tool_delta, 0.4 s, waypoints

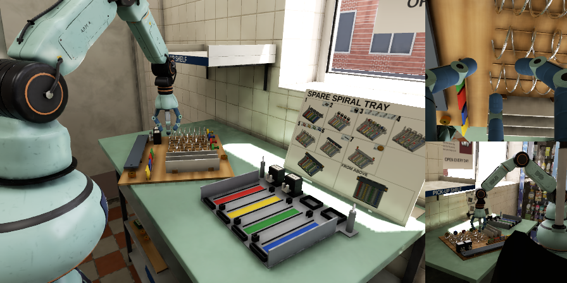R -187 339 1057, 0 100 0, 95 0 -31, 50, tips 0 -33 146, 28 16 146, -29 16 147. Base. Camera 451, 0 35 94, 100 0 0

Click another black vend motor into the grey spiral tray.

R553392502500500508501t500500500i500500500m500500500 B500500500
